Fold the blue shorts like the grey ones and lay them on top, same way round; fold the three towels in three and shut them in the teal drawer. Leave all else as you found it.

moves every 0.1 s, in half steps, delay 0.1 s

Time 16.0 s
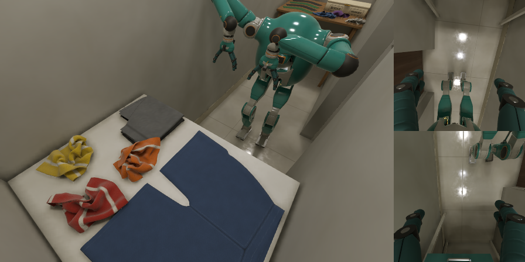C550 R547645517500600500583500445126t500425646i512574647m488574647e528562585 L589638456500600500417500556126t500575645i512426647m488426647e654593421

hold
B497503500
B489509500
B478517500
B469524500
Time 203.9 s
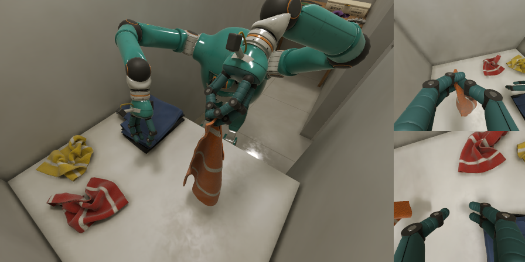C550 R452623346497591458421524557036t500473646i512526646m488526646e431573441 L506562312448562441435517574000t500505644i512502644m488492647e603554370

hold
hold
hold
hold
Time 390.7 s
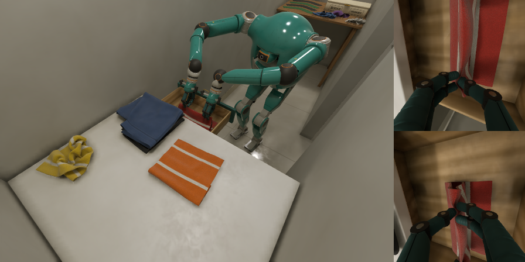C550 R486678457480594474557533575000t500486645i512503646m488500640e508607543 L517680432477593470557538573000t500505645i512492646m488491646e600608425

L507508507
R502502504
L500500500
R500500500
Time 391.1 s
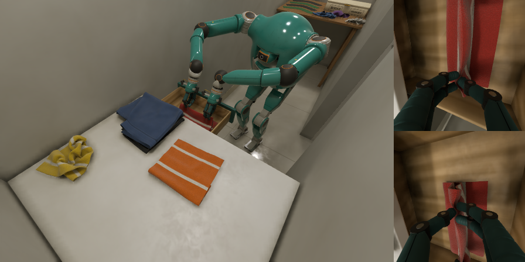C550 R487680458480594474557533575000t500486645i512503646m488500640e507607544 L518682433477593470557538573000t500505645i512492646m488491646e600608425

hold
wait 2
L498500499
hold
hold
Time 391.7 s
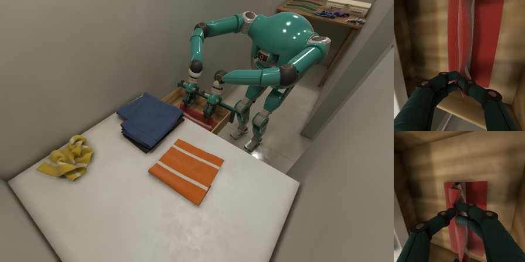C550 R487680458480594474557533575000t500486645i512503646m488500640e507608544 L518682433477593470557538573000t500505645i512492646m488491646e600608425

hold
R502506504499500502500 L504504505499500502500
R507512507 L508510510
R508516510497502501500 L509516511499500502500
R509516511 L508516513
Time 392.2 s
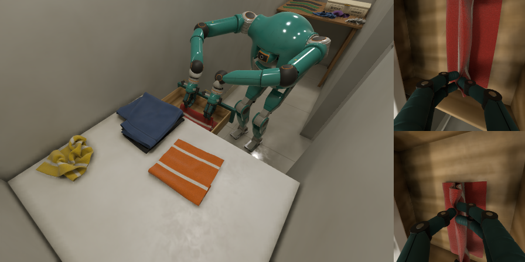C550 R488681459479594473557534575000t500486645i512503646m488500640e507608546 L519683434476592469557539573000t500505645i512492646m488491646e600609425

R509518511499500502500 L508518513499500502500
R509518511499500502500 L508518513
R508520510e498502506 L509520511
R508520510e498502506 L508520510
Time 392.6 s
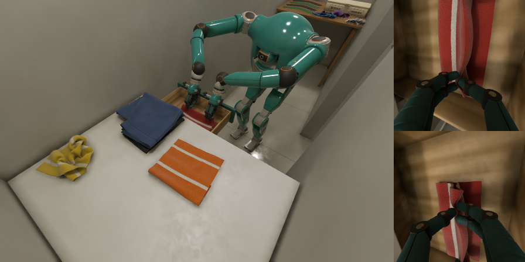C550 R490685461478594472557535574000t500486645i512503646m488500640e506609548 L521687437475592469556540573000t500505645i512491646m488491646e600611425

R509520508e498506506 L508522510e498504503
R506522509 L507520507
R505518506 L505516506
R505516506 L507518505
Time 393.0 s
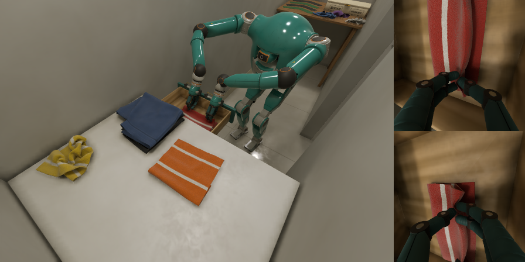C550 R491690463478593472557536574000t500486645i512503646m488500640e506611549 L523692439475592469556540573000t500505645i512491646m488491646e600612425

R503510502 L503510502
hold
hold
R500500500
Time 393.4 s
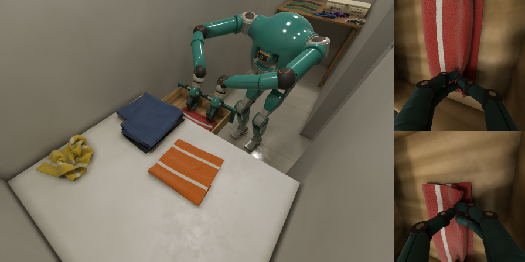C550 R492692464478594472557535574000t500486645i512503646m488500640e506612549 L523693440476592469556540573000t500505645i512491646m488491646e600613425

Rt500499500i500513500m500516507 Lt500475484i500521490
Rt500492500i500521500m500525508 Lt500484489i500514493m500513493
Rt500491500i500520500m500527507 Lt500501497i500500498m500500498
Rt500495500i500509500m500511501 Lt500514500i500490500m500490500
Rm500500499 Lt500516501i500488501m500488501
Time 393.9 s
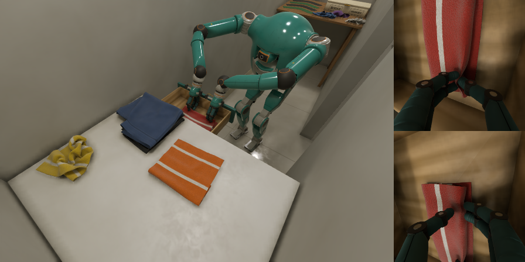C550 R492692464478594472557535574027t500479645i512521646m488523648e506612549 L523693440476592469556540573000t500507644i512491645m488491645e600613425

Ri500498500 Lt500515502i500488501m500488502
Lt500506501i500495501m500495501
Rm500498500
hold
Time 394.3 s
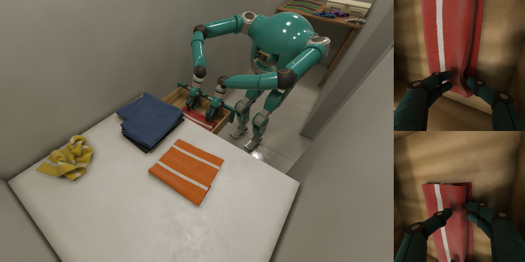C550 R492692464478594472557535574025t500479645i512520646m488520647e506612549 L523693439476592469556539573025t500521645i512480647m488480646e600613425

Lt500499500m500501500
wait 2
R503482507t500495500i500505500m500505500 L501482506t500505500i500495500m500495500
R506460509501500498500 L504462508
R502446504505500496500 L502448504503500495500i500496500
R497442498507500493500 L498444499507500493500
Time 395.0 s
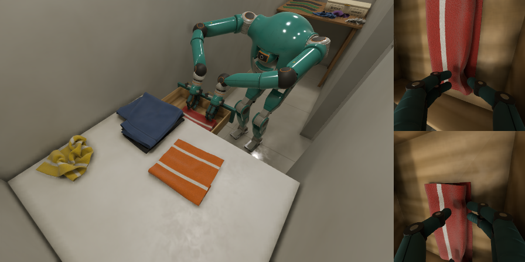C550 R492686465479594473558534574032t500475646i512524646m488524647e505608551 L524688440476592469556539573033t500525645i512476647m488476646e601609424

R491438492509500494500 L493436493510500492500
R489436488509500494500 L492436487510500492500
R491440484510504492500 L490438483510504492500
R495444482510510492500 L493442478508510491500
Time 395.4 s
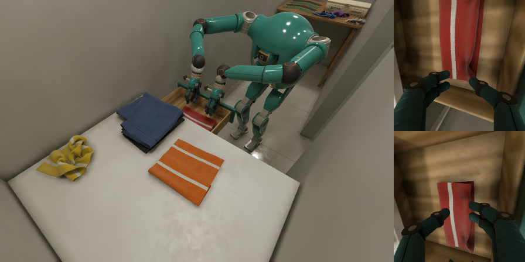C550 R491672463484596479559527576034t500474645i512525646m488525647e506602547 L523674439481595476559531575034t500526645i512475647m488475646e601602424

R500444476508514491500 L495444468508512491500
R504448469508514491500 L497448462507512493500
R509452465509512494500 L499452456507512493500
R514456461509512494500 L501454450507512493500
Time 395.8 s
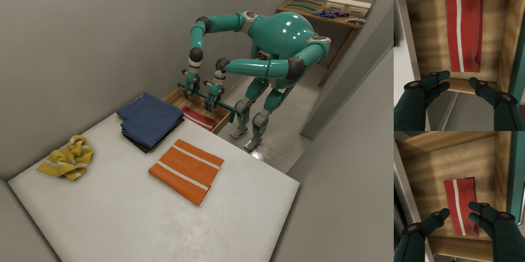C550 R492660457489598487568517572034t500474645i512525646m488525647e511597536 L522662431485598483567522571034t500526645i512475647m488475646e603597422

R515460460507512493500 L501458445507512493500
R517464458507512493500 L502464443507512493500
R515470460506512495500 L504470445507510493500
R516474462505510496500 L503476449506508495500
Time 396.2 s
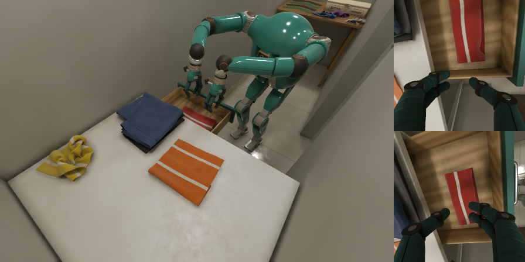C550 R495652449494600493575509566034t500474645i512525646m488525647e520595522 L522654419490599490574514566034t500526645i512475647m488475646e603595422

R510486478 L501486470502506497500
R503496492
hold
hold
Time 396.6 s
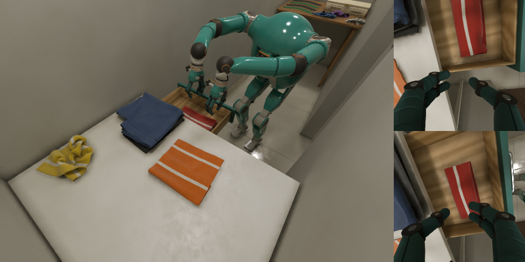C550 R497649445495600495577507564034t500474645i512525646m488525647e524594517 L523651414492599493577511563034t500526645i512475647m488475646e602594423

B501500501
B506498505
B515495511
B527492519
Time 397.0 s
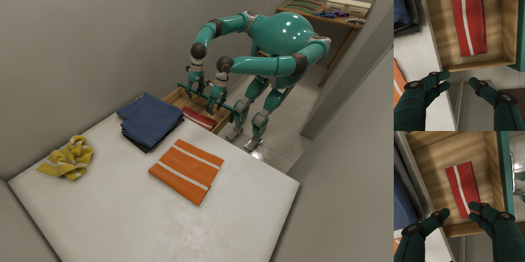C550 R497649443494600495576507565034t500474645i512525646m488525647e522594515 L523651412491599492576512564034t500526645i512475647m488475646e602594421

B538489528
B546486534
B553485539
B557484543
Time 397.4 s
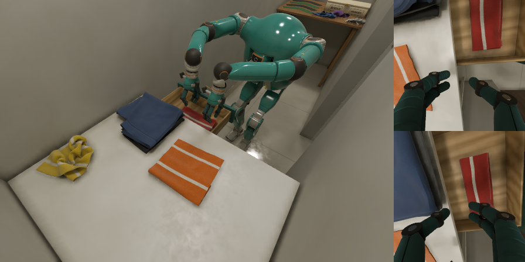C550 R489649423495600495570507571034t500474645i512525646m488525647e506594495 L518651395492599492570511571034t500526645i512475647m488475646e595594410

B561483546
B561483545
B560483544
B557484543
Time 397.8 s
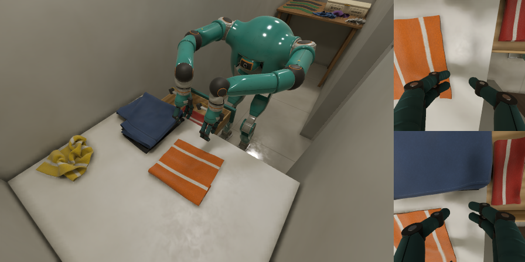C550 R482649391496600494559507580034t500474645i512525646m488525647e489594465 L514651367494599491559511580034t500526645i512475647m488475646e589594393

B552485539
B544487533
B536490527
B526492520
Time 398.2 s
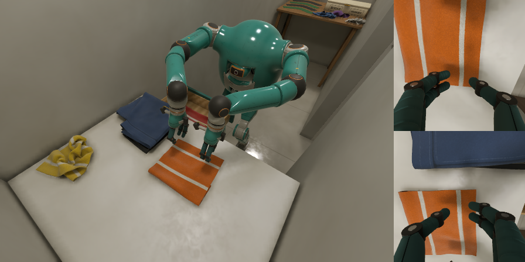C550 R479649365497600494550507586034t500474645i512525646m488525647e479594441 L513651345495599490550511586034t500526645i512475647m488475646e585594380

B515495512
hold
hold
hold
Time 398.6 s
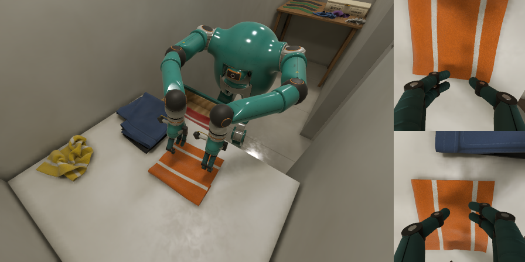C550 R479649358497600494547507588034t500474645i512525646m488525647e477594436 L514651339495599490547511588034t500526645i512475647m488475646e585594377

hold
hold
hold
hold
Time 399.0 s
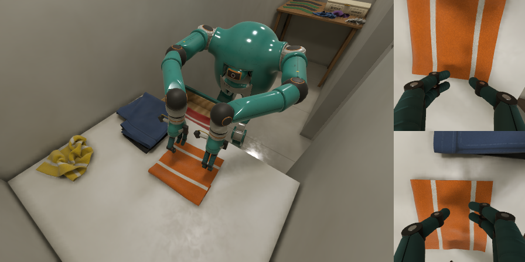C550 R479649358497600494547507588034t500474645i512525646m488525647e477594436 L514651339495599490547511587034t500526645i512475647m488475646e585594378

R491508496501502498500 L490510493503502499500
R481520492503502499500 L477522487505502496500
R478530493506502499500 L475530487508504496500
R480530494504504498500 L479532488507504497500
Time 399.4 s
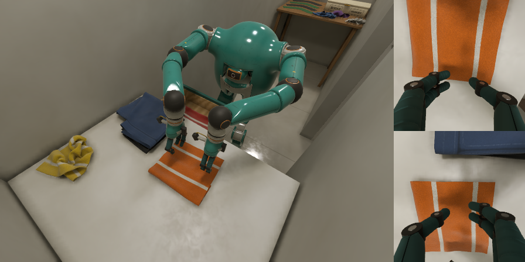C550 R477652357498600495548505587034t500474645i512525646m488525647e482597434 L511654337497600493548508587034t500526645i512475647m488475646e576597381

R489532495503504499500 L488536492505502496500
R494534498 L493536495504502498500
R498536499 L497536498
R498532499 L498532499
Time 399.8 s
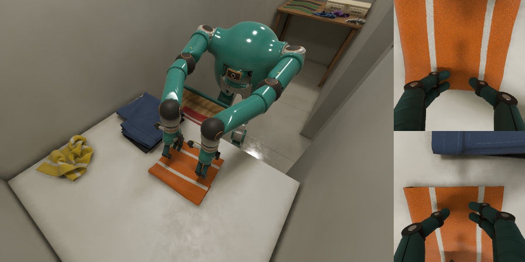C550 R474659356498600497550503587034t500474645i512525646m488525647e487602432 L509662336498600498550503586034t500526645i512475647m488475646e566603387

R501518498 L500518500
hold
hold
hold
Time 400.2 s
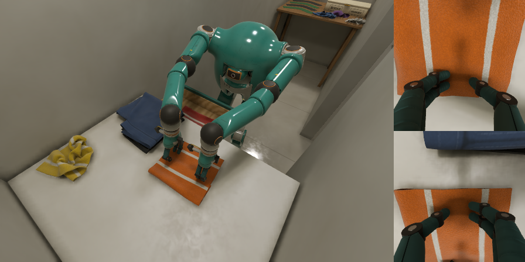C550 R474663356498600497550504587034t500474645i512525646m488525647e487603431 L509665336498600497550504586034t500526645i512475647m488475646e567604387

hold
R500502500 L498504499
R500504500
R500504500 L500504500
R500504500 L500504500
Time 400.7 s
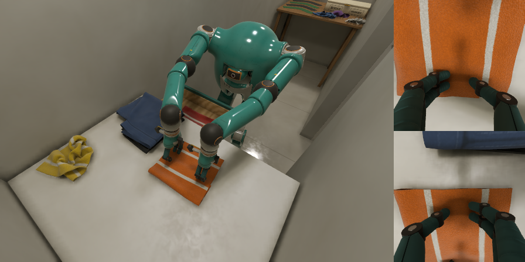C550 R474663356498600497550504586034t500474645i512525646m488525647e487604431 L509666336498600497550504586034t500526645i512475647m488475646e566604387

L500506500
R500504500
R500504500 L500506500501500498500
R500504500
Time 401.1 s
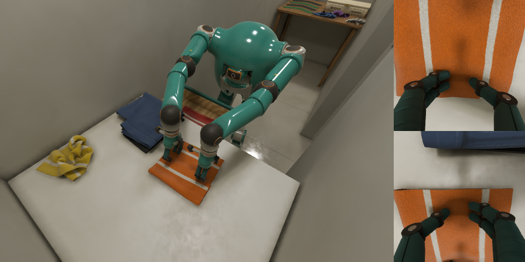C550 R474664356498600497550504586034t500474645i512525646m488525647e487604432 L509666336498600497550504586034t500526645i512475647m488475646e564604389

Lm500500501
R500506500t500501500
Ri500501501m500501500 L502506501t500500501
hold
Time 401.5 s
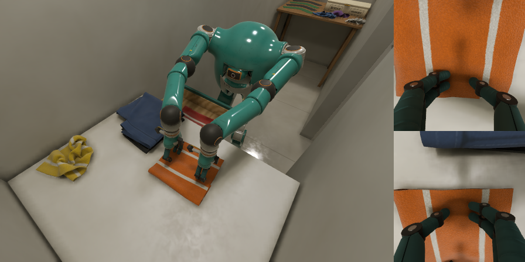C550 R474664356498600497550504586034t500474645i512524646m488524646e486604432 L509666336498600497550503586034t500526645i512475647m488475647e564604389

L500508500
R498506499
hold
Rm500502500
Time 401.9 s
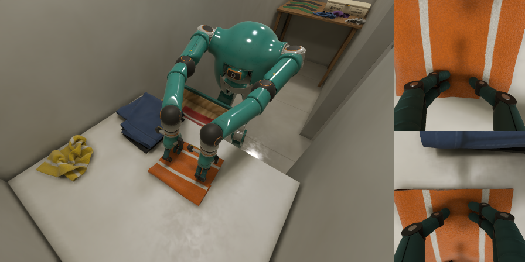C550 R474664356498600497550504586034t500474645i512524647m488525646e487604431 L509666336498600497550503586034t500526646i512475647m488475647e564605389

Ri500502500
Rm500502501
Rt500504500i500496500m500498501 Lt500494500i500504500m500505500
R500506500t500505500m500496500 Li500505500m500506500
Rt500505500m500496500 Lt500494500i500505500
Rt500505500i500495500m500495500 Lt500494500i500505500m500506500
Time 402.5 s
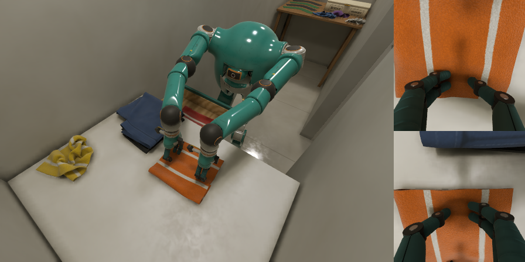C550 R474664356498600497550504586029t500477646i512522647m488523646e487604432 L509666336498600497550503586027t500522646i512478647m488479647e564605389

Rt500505500i500495500 Lt500494500i500505500m500506500
Rt500505500i500495500m500496500 Lt500494500i500505500m500506500
Rt500506500i500495500m500495500 Lt500494500i500505500m500506500
Rt500506500i500495500 Lt500494499i500505500m500506499
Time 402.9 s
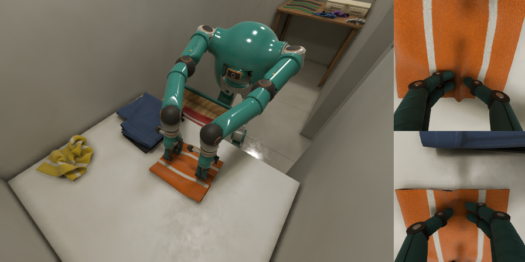C550 R474664356498600497550504586021t500481646i512518647m488519646e486604432 L509666336498600497550503586015t500515646i512483647m488485647e564605389

Rt500506500i500495500m500495500 Lt500494499i500505500m500506499
Rt500506500i500494500m500495500 Lt500494500i500505500m500506500
Rt500501499i500494500m500495500 Li500505500m500505500
Ri500494499m500495500 Lt500495500i500505500m500505500
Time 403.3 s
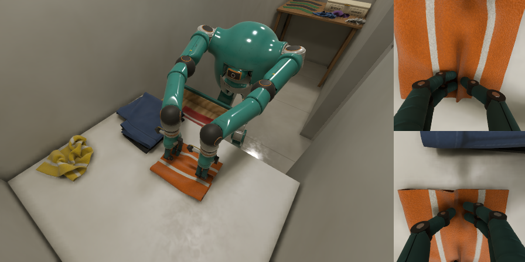C550 R474664356498600497550504586012t500486646i512514647m488515647e486604432 L509666336498600497550503586004t500510646i512487646m488490647e564605389

Rt500500499i500493499m500494500 Lt500499499i500505500m500507499
Ri500493499m500494500 Li500506500m500507499
Ri500493499m500494499 Lm500503499
Ri500493499m500494499 Lt500493497i500505498m500506497
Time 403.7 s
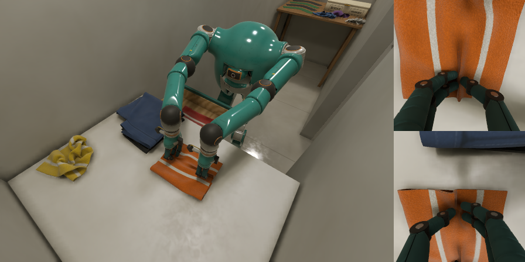C550 R474664356498600497550504586008t500485645i512509647m488510647e486604432 L509666336498600497550504586003t500511646i512490647m488493648e564605389

R498506499i500494499m500494499 Lt500481491i500512494m500513493
Ri500494500m500494500 Lt500472485i500519490m500521489
Rm500495500 Lt500470482i500521489m500523488
Rm500494499
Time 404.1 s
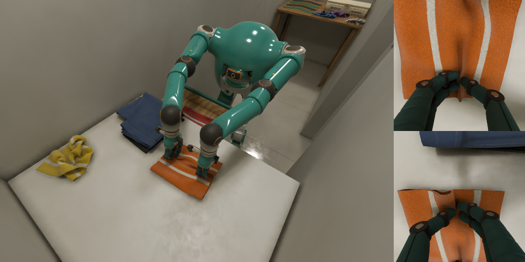C550 R474664356498600497550504586003t500485645i512504647m488506647e487604432 L509666336498600497550503586000t500509646i512491646m488493647e564605389

Rt500506498i500494497m500494497 L501508498
Rt500517492i500486492m500487493
Rt500527486i500479487m500480488 L501510498
Rt500528485i500478487m500480489 L501508498
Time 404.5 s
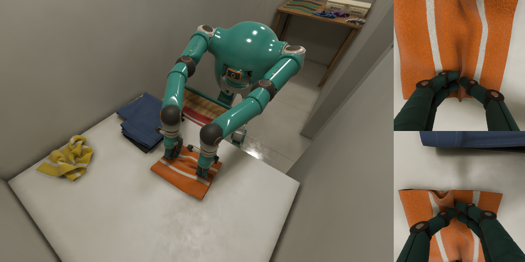C550 R474664356498600497550504587000t500486645i512501646m488501645e487604432 L509666336498600497550503586000t500509646i512491646m488494647e564605389

R497506501
Rm500483490
R497506501
hold
hold
R497508501
hold
hold
R497506501
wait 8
R497508501 L501510498
hold
L501508498
R497506501
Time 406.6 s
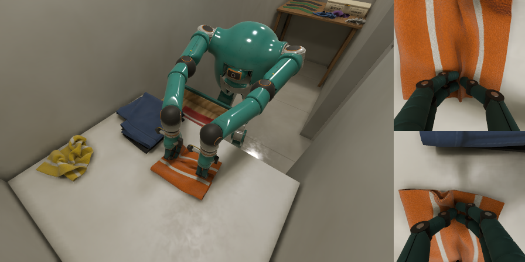C550 R474664356498600497550504587000t500487645i512501646m488500645e487604431 L509666336498600497550503586000t500509646i512491646m488494647e563605389

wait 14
R499500502 L501500498497500501500
R499492502499500502500 L503492499493500503500
R501484503 L504484501492500504500
R499478504497502501500 L505478503492500504500
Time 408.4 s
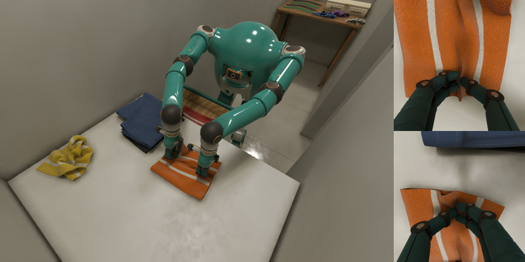C550 R475662356497600496550505587000t500487645i512501646m488499645e483602433 L509665336496600494550507586000t500509646i512491646m488494647e572603383

R499478504496502502500 L505478503492500504500
R499482504 L506482502495500504500
hold
R496498502500500500500 L503498499499500502500
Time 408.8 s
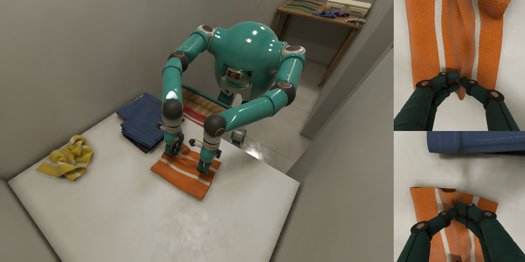C550 R475659357496600494550507586000t500487645i512501646m488499645e479600435 L509661337494599490550512586000t500509646i512491646m488494647e578600380

L501500498
hold
R497500501
hold
hold
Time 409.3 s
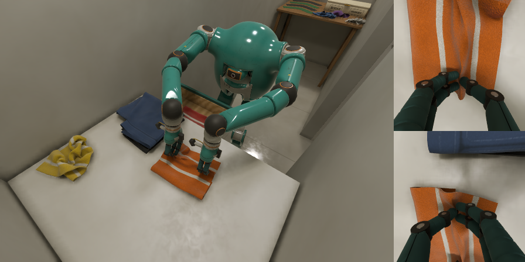C550 R475659357497600494550507586000t500487645i512501646m488499644e478600435 L509661337493599489550513586000t500509646i512491646m488494647e579600380

hold
hold
hold
hold
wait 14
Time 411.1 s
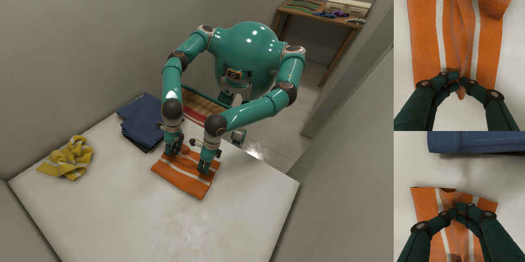C550 R475659357497600494550507586000t500487645i512501646m488499644e478600435 L509661337493599489550513586000t500509646i512491646m488494647e579600380

hold
hold
hold
hold
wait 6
